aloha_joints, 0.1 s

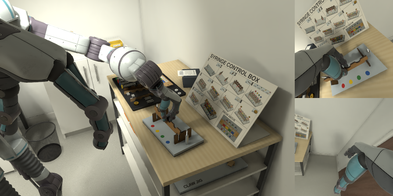R joints 76 68 -35 120 -109 96 -139, 591 -364 534, 0 0 -100, 100 0 0, 119, tips 21 -14 152, 30 130 154, 6 130 155. L joints 58 39 -60 97 32 -95 84, 697 221 95, -18 -7 -98, -77 -62 18, 2, tips 21 -46 153, 34 -68 155, 9 -69 154. Torso joints 556. Base. Camera 770 -581 729, -16 82 -54, 99 15 -7
[1.008, 0.686, -1.046, 1.698, 0.563, -1.656, 1.457, 0.01, 0.021, -0.046, 0.153, 0.034, -0.068, 0.155, 0.009, -0.069, 0.154, 1.322, 1.181, -0.615, 2.086, -1.901, 1.671, -2.434, 1.00, 0.021, -0.014, 0.152, 0.030, 0.130, 0.154, 0.006, 0.130, 0.155, 0.556, 0.000, 0.000, 0.000]

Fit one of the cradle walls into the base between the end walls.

[1.011, 0.687, -1.050, 1.694, 0.565, -1.651, 1.458, 0.00, 0.022, -0.055, 0.150, 0.033, -0.064, 0.153, 0.008, -0.065, 0.152, 1.323, 1.181, -0.615, 2.086, -1.901, 1.672, -2.434, 1.00, 0.021, -0.014, 0.152, 0.030, 0.130, 0.154, 0.006, 0.130, 0.155, 0.556, 0.000, 0.000, 0.000]
